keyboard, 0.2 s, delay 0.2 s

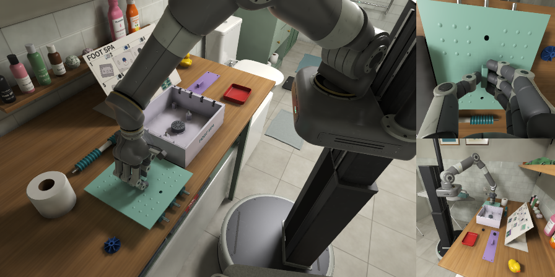R -178 656 499, -2 100 -6, -47 -6 -88, 8, tips 0 -19 175, 30 10 178, 0 13 177, -30 11 177. Base. Camera 731, 4 69 72, 100 -6 0

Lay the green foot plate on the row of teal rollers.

> f2 x8
